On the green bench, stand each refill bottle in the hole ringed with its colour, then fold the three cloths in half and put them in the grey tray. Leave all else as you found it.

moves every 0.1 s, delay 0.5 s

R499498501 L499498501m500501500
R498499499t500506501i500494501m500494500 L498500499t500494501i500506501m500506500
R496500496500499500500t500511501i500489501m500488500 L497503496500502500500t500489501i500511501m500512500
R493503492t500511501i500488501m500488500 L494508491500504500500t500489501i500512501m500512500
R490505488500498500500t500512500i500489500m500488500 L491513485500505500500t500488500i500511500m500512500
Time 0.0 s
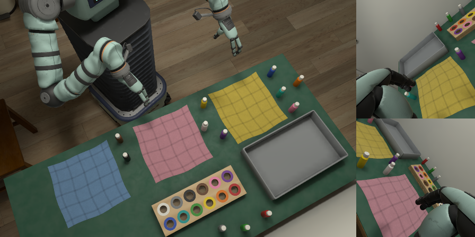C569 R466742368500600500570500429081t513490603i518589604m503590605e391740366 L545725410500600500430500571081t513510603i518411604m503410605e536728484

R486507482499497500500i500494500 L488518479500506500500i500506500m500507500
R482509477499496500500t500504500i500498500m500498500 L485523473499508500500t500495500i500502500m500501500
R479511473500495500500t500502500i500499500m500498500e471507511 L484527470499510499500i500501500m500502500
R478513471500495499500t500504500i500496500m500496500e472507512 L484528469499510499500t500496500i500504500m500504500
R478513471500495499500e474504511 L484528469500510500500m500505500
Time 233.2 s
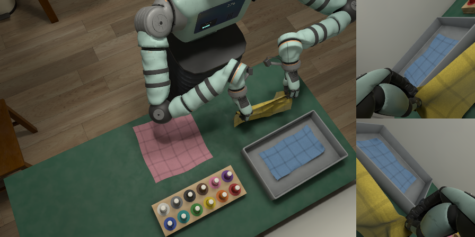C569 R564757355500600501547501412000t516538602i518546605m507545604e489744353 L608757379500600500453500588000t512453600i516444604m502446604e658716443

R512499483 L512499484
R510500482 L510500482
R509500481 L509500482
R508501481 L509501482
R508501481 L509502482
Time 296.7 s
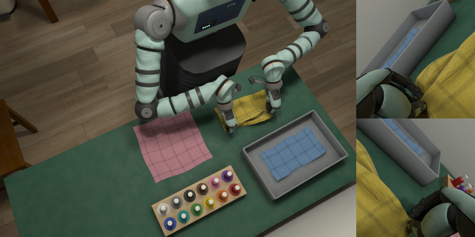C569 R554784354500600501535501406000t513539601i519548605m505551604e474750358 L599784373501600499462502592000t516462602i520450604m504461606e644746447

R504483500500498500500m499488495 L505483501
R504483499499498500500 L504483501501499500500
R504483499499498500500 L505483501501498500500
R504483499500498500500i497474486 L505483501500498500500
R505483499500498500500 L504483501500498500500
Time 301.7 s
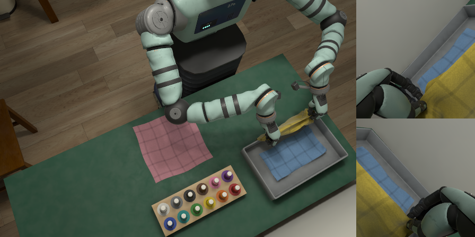C569 R586760332500600500548500412000t513540602i519547605m504548604e502733349 L631760356500600501452499588000t516462602i519451604m504461606e652731442

R505507489 L506506489
R505508488 L505506489
R504508489 L505507489
R504507489 L505508489
R504507490 L505508490
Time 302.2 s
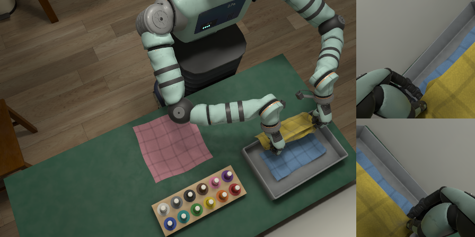C569 R590763325500600500548500412000t513540602i519547605m504548604e505732349 L634764349500600501452499588000t516462602i519451604m504461606e650732438

R503507491 L505507492
R503507491 L504506492
R503507492 L503506492
R502507493 L503507493
R502507493 L503507493
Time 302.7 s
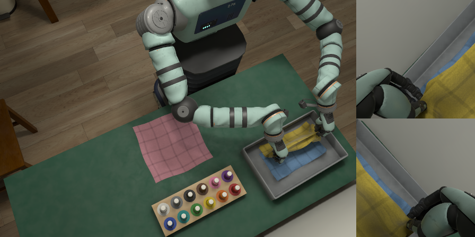C569 R594768319500600500548500412000t513540602i519547605m504548604e508731350 L638768343500600500452499588000t516462602i519451604m504461606e648733435

R502507493 L503507493
R503508493 L503507493
R503508492 L504507493
R502507492 L504506493
R502506493 L503506493
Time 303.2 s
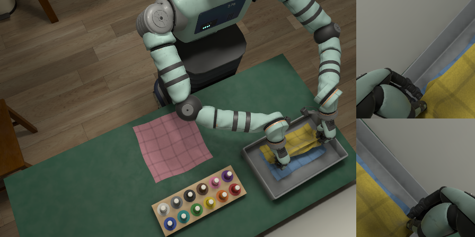C569 R596773314500600500548500412000t513540602i519547605m504548604e511730351 L641773338500600500452499588000t516462602i519451604m504461606e646734431

R502504493 L503504493
R502503493 L503503494
R502503493 L503503494
R502503494 L503502495
L501500497
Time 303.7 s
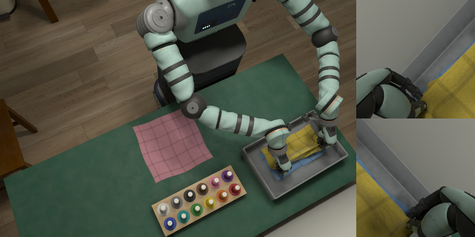C569 R599778310500600500548500412000t513540602i519547605m504548604e516729352 L643778334500600500452499588000t516462602i519451604m504461606e643734428

hold
hold
hold
R498499499t505528482i497476487 L500498500t502473483i498519491m501514491
R499499498t503515492i498485493m500494497 L500499498t500484492i498513495m500505495
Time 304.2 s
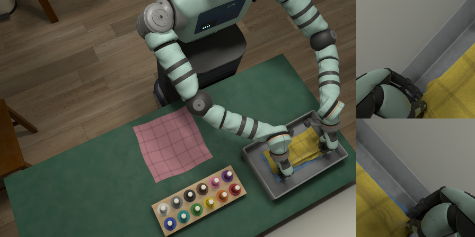C569 R601780306500600500548500412000t513540602i519547605m504548604e520727354 L645781330500600500452500588000t516462602i519451604m504461606e641734425

R500499498t501495501i499500499m499502500 L500499498t497504501i499501500m500491499
R499498498t500489503i498502500m499501501 L500498499t497509503i501500501m500489500
R499497499t500482503i497508500m499507501 L500497499t496516503i501494501m500483501
R500497499t500488502i498505500m500503501 L500497498t497511502i501497501m501491501
R500497499t500490500i499508500m500506500 L500497498t499510501i500493501m500491501
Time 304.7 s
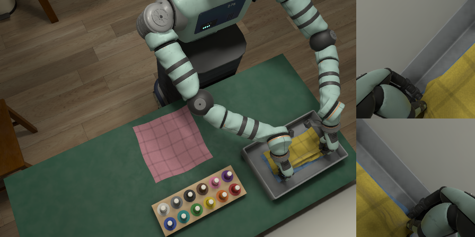C569 R601781305500600500548500412000t513540602i519547605m504548604e521727355 L646781329500600500452500588000t516462601i517451604m504461605e641734424

R500497499t500499500i500501500m500501500 L500497498t500503500i500498500m500498500
R500497499t500495500i500506500m500506500 L500497498t500506500i500493500m500494500
R499497499t500495500m500505500 L500497499t500505500
R499497499i500505500m500505500 L500497499
R499497499 L500497498
